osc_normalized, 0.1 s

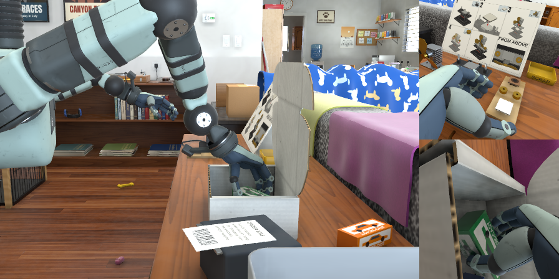R 527 -162 730, 9 -33 -94, 97 26 0, 36, tips 12 13 105, 17 62 106, 3 62 105, -11 62 102. L 459 400 839, 41 -72 -57, -87 -50 1, 60, tips 12 -3 105, 17 -75 106, 3 -76 105, -11 -76 102. Base. Camera 188 -956 1018, 29 94 -19, 96 -29 0

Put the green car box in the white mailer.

[0.000, 0.000, -0.004, 0.000, 0.000, 0.000, 0.43, -0.003, -0.053, 0.009, 0.000, 0.031, 0.006, -0.003, 0.022, 0.006, -0.001, 0.010, 0.003, 0.000, 0.000, 0.000, 0.000, 0.000, 0.000, -0.50, 0.000, 0.000, 0.000, 0.000, 0.000, 0.000, 0.000, 0.000, 0.000, 0.000, 0.000, 0.000, 0.000, 0.000, 0.000]
